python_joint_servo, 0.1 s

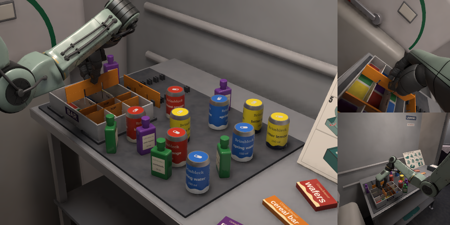R joints 18 15 93 42 -97 -73, 587 -11 975, 7 7 -100, 42 90 9, 0, tips 19 48 148, 30 65 150, 8 65 149, -13 52 67. Torso joints 790. Camera -464 -716 1556, 80 36 -49, 40 -91 -1
arm.servo_j([0.309, 0.266, 1.626, 0.732, -1.697, -1.281])
arm.gripper.move(0.000)
arm.move_thumb(0.019, 0.048, 0.148)
arm.move_index(0.030, 0.065, 0.150)
arm.move_middle(0.008, 0.065, 0.149)
arm.move_ring(-0.013, 0.052, 0.067)
torso.move(0.790)

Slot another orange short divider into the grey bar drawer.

arm.servo_j([0.307, 0.256, 1.623, 0.730, -1.686, -1.289])
arm.move_thumb(0.020, 0.064, 0.143)
arm.move_index(0.029, 0.058, 0.147)
arm.move_middle(0.007, 0.059, 0.146)
